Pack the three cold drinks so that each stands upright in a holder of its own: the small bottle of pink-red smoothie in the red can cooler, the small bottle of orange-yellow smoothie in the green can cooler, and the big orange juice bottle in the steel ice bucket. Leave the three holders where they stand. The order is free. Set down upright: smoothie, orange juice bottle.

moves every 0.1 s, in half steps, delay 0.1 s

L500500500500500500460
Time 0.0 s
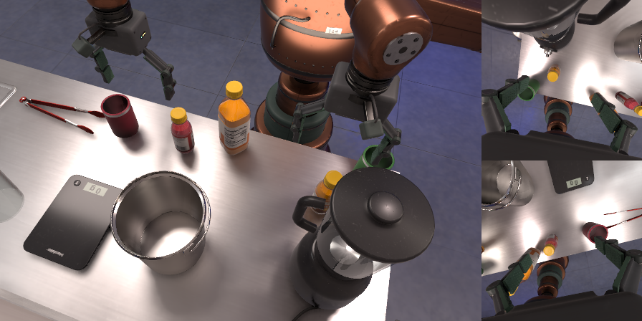C559 R447637381500600500406500533138e429593463 L548632337500600500406500533138e625592375

L509514502496500501460e519496501
L521538506492500502460e547496503
L536568508485500505460e583514504
R502498501 L545594512480500508462
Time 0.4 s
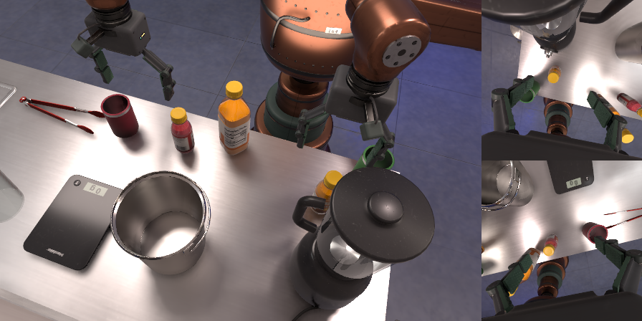C559 R446638381500600500406500533138e429594463 L550636338499600497406500533119e628592376

L541594511478500509500
L528576508483500507500
L512544507489500505500
hold
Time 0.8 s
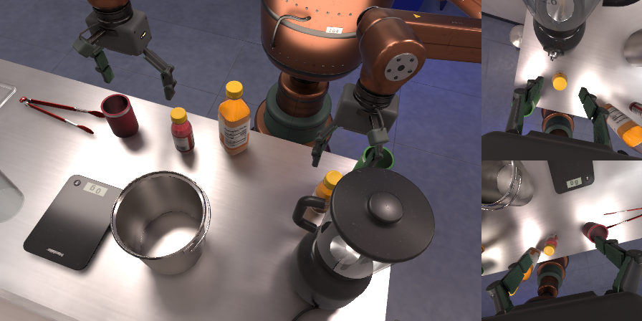C559 R447637381500600500405500533138e429593463 L556651339495599485406500533085e643598376

L501506502
hold
hold
L500502500
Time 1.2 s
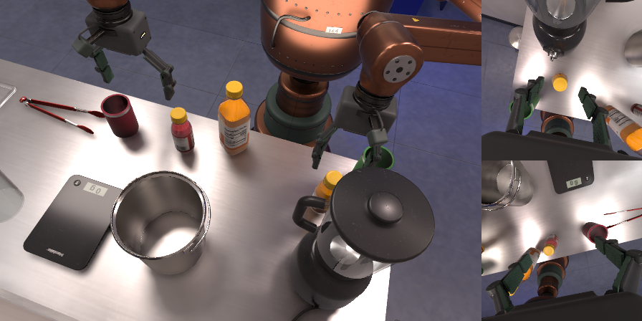C559 R447637381500600500405500533138e429593463 L556652339494598483405500533085e645600377

L500516500
L502534499500500500491
L502548501
L502552499500500500477
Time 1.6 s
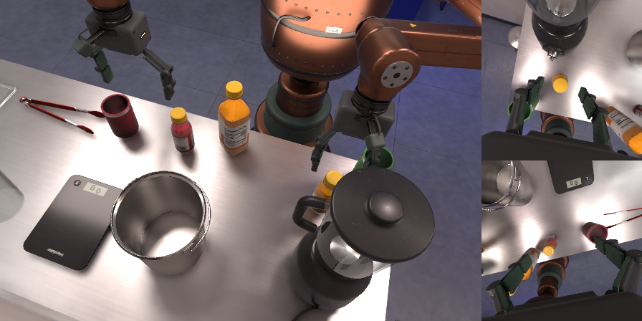C559 R446637381500600500405500533138e429593463 L556656339494599484405500533083e645601376

L500542500
L501532502
hold
hold
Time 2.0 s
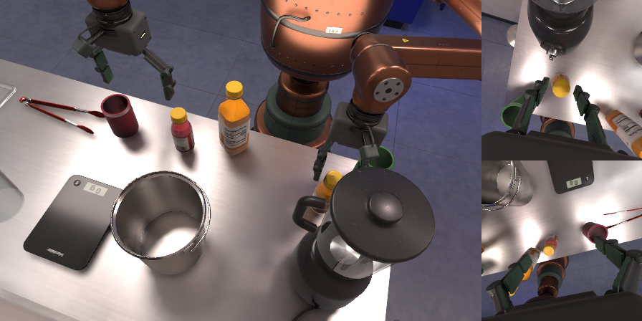C559 R446637381500600500406500533138e429593463 L556663339494599484405500533062e646606376

hold
L500500500500500500463
hold
hold
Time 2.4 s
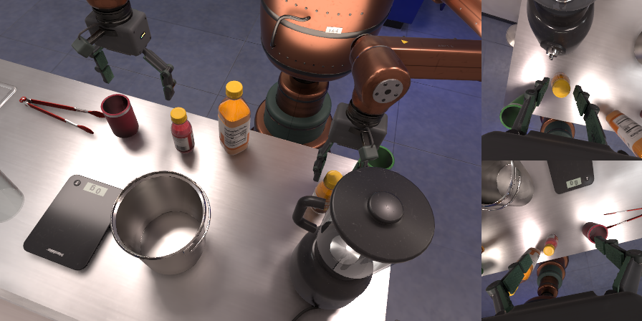C559 R446637381500600500406500533138e429593463 L556663339494598484405500533058e646606376

hold
hold
hold
hold
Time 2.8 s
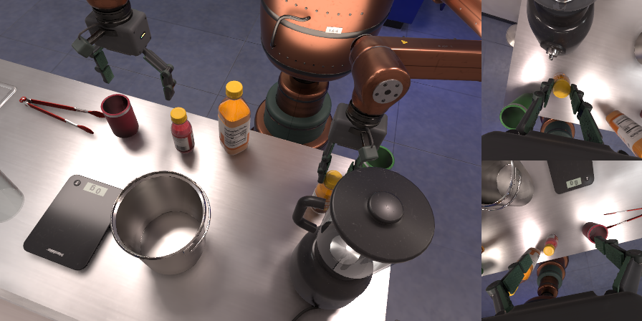C559 R447637381500600500406500533138e429593463 L556664339494598484405500533039e646606376

hold
hold
hold
L502482501
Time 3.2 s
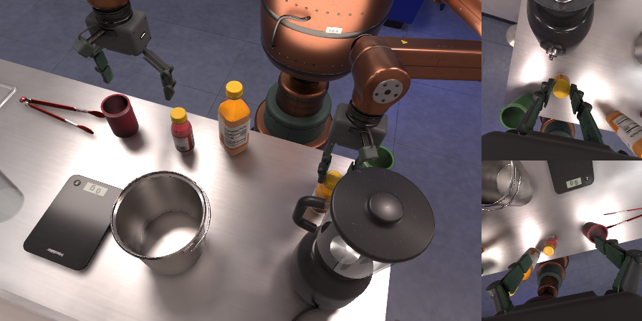C559 R447637381500600500405500533138e429593463 L556664339494598484405500533039e646606376

L503462503
Re500502500 L507430504e501458504
L513404509
L524390516
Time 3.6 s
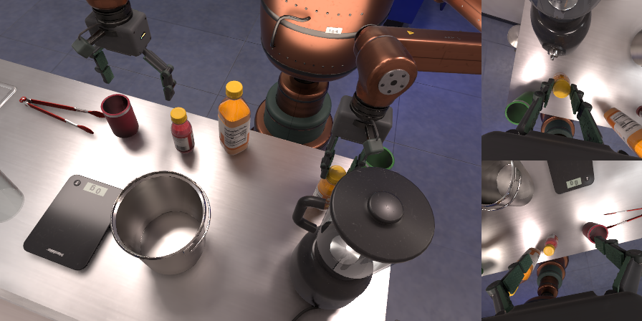C559 R447637381500600500405500533138e429594463 L558654340494598484405500533039e647600377

L537390525
L554404534
L569418542
L584436552
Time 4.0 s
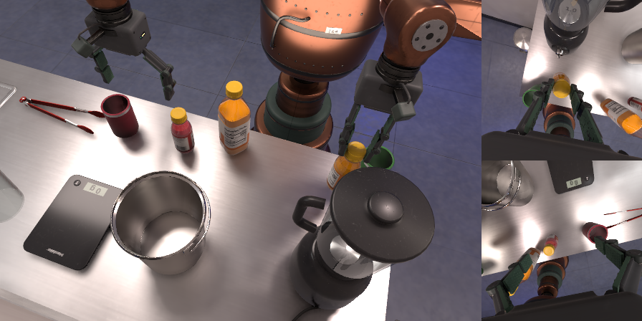C559 R446637381500600500405500533138e429594463 L564638344494598483406500533039e651594379

L595454559501500498500
L602470563
L602486563e599480560
L587498553
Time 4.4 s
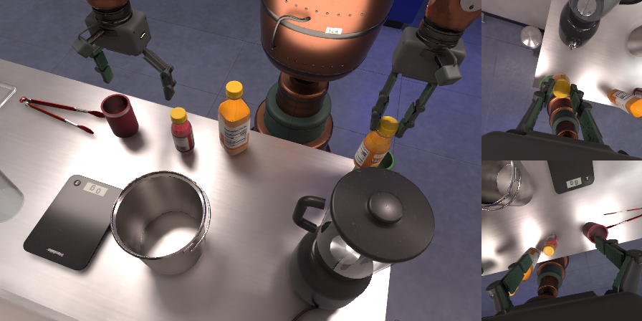C559 R446637381500600500405500533138e429594463 L582631355494598483406500533039e670588389

L561504538
L534508521
hold
hold
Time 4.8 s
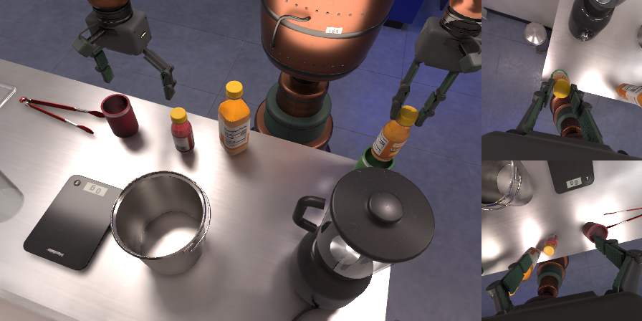C559 R447637381500600500406500533138e429593463 L590631360495598483406500533039e678587394

L501500502
hold
hold
L501498502
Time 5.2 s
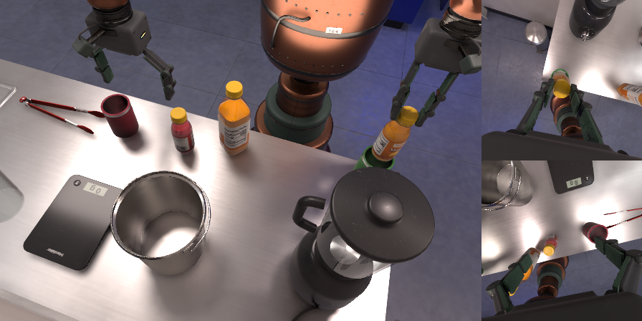C559 R447637381500600500405500533138e429593463 L591632360495599484406500533039e678587395

hold
hold
hold
L501496502
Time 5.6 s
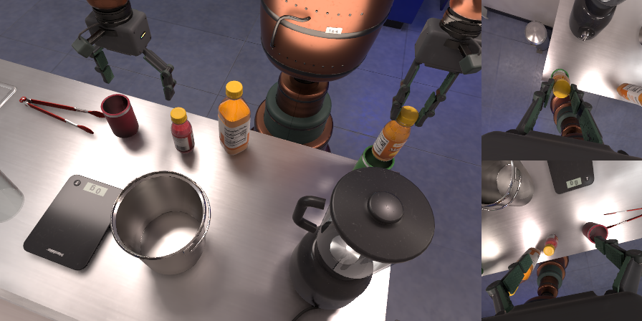C559 R447637381500600500405500533138e429593463 L591632360495599484406500533039e678587395

hold
hold
L501498502
L501504502
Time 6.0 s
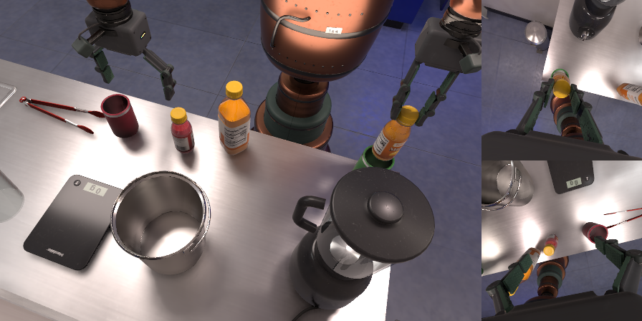C559 R447637381500600500405500533138e429593463 L591632360495599484406500533039e678587395

L499512504
L497530505
L497548505
L499566502
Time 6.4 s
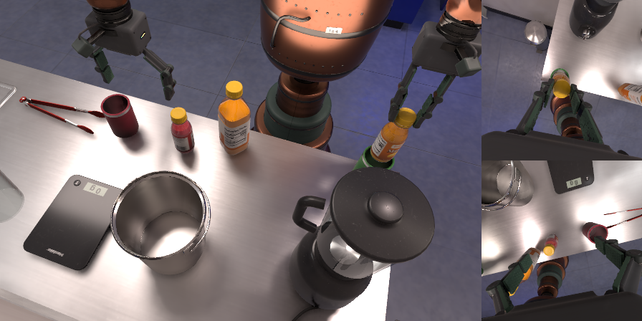C559 R447637381500600500406500533138e429593463 L591635361495599484406501533039e679588395

L499580502501502502500
L500584500
L501582502
L501574502498500501500
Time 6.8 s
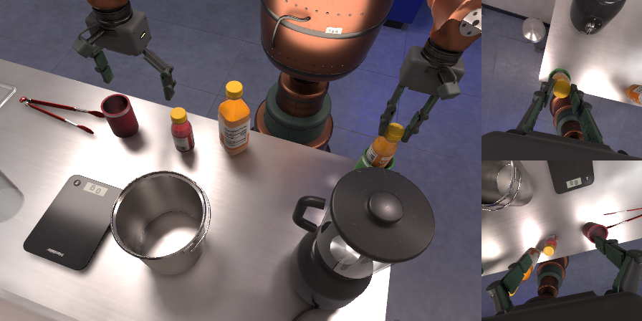C559 R447637381500600500405500533138e429593463 L590651361494599484406500533039e681595394

L501562502
L501546502
L500532500
L500520500
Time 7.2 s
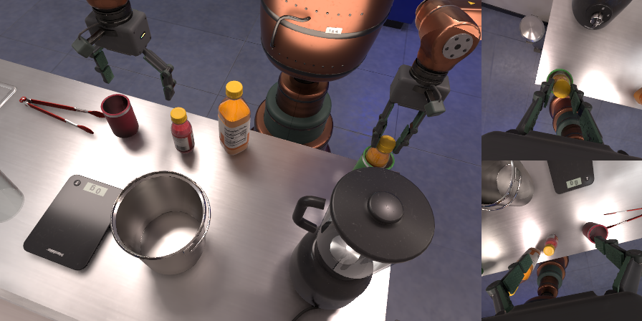C559 R447637381500600500405500533138e429593463 L590660361494598483406500533039e681599394

L501512502
L501508502500500500515
hold
hold
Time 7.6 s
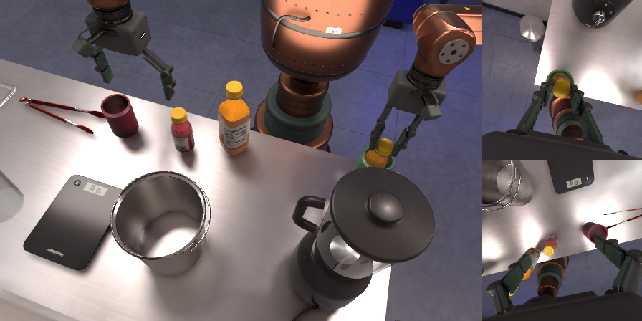C559 R447637381500600500405500533138e429593463 L590662361494598483406500533046e681600394

hold
hold
hold
hold
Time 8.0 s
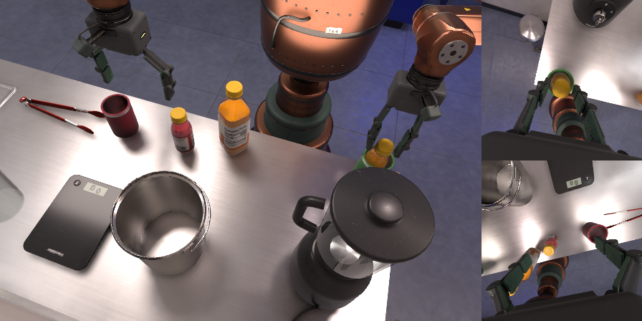C559 R447637381500600500405500533138e429593463 L590662361494598483406500533054e681600394

hold
R516508506500506500460 L500474500500500500531e499482502
R534520511500514500460 L500444500e499470504
R560538520500526500460 L500408500e495454506
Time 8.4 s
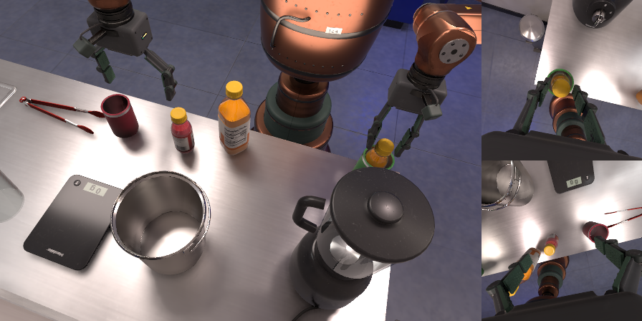C559 R448638381500600500406500534136e429594463 L590660361494598483406500533057e681600394

R576552525500534500460 L501390502
R576558523500538500460 L501400502
R560556520500536500500 L501428502
R536544510499530498500 L500462500
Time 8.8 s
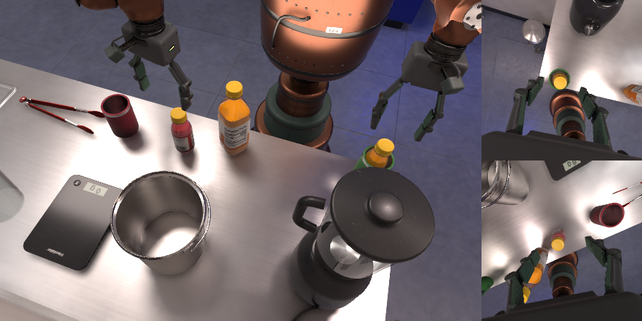C559 R460647385499600500415499553103e428597463 L590643361494598483406500533085e680592395

R518532505499522498500
R507516502
hold
R501500502500502500500
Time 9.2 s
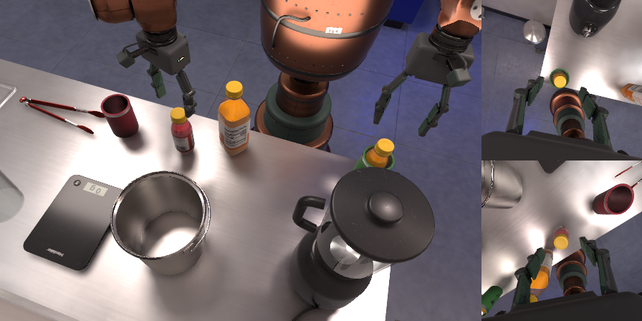C559 R464652386500600500422500563086e427599464 L590640361494598483406500533085e680590395

hold
L500498500
R500502500
R500516500
R499534498500500500491
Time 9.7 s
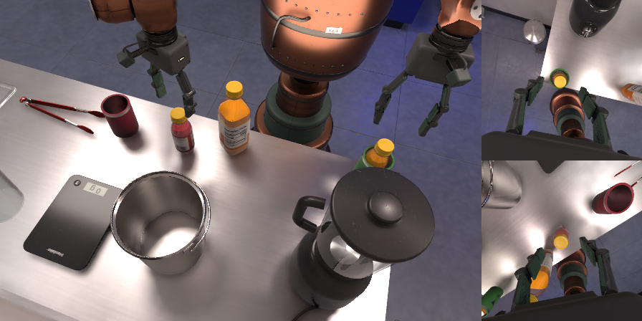C559 R463652386500600500423500563086e427600464 L590640361494598483406500533085e680590395

R500548500
R500552500501500498477
R500544500
R500532500
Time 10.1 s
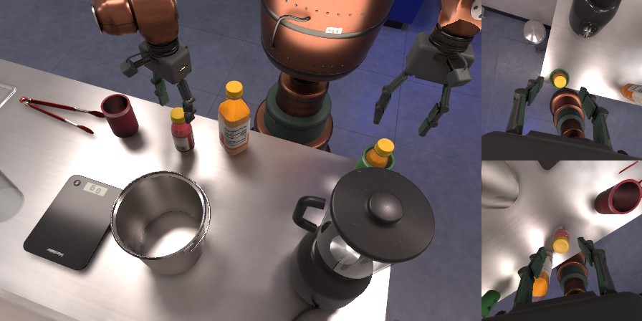C559 R463659385500600500423500563073e427603464 L590640361494598483406500533085e680590395

R502516499
hold
hold
R500500500500500500463
